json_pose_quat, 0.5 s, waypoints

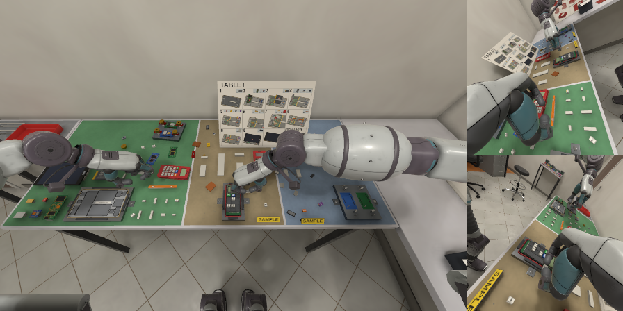R 416 -49 59, 0 -1 -100, -2 100 -1, 1, tips 24 41 134, 28 69 136, 9 55 82. L 429 343 115, 0 0 -100, -44 90 0, 12, tips 24 -35 133, 26 -81 135, 9 -54 92. Base. Head 0 53. Camera 121 0 667, 60 0 -80, 0 -100 0
{"right": {"position": [0.416, -0.049, 0.059], "rotation": [0.001, -0.009, 1.000, -0.006], "gripper": 0.001, "thumb": [0.024, 0.041, 0.134], "index": [0.028, 0.069, 0.136], "middle": [0.009, 0.055, 0.082]}, "left": {"position": [0.429, 0.343, 0.115], "rotation": [0.002, -0.228, 0.974, -0.002], "gripper": 0.012, "thumb": [0.024, -0.035, 0.133], "index": [0.026, -0.081, 0.135], "middle": [0.009, -0.054, 0.092]}, "base": [0.000, 0.000, 0.000], "head": [0.001, 0.921]}

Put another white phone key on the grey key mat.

{"right": {"position": [0.399, 0.020, 0.046], "rotation": [0.002, 0.058, 0.998, 0.002], "gripper": 0.000, "thumb": [0.025, 0.046, 0.132], "index": [0.028, 0.064, 0.134]}, "left": {"position": [0.428, 0.343, 0.114], "index": [0.025, -0.081, 0.135]}}
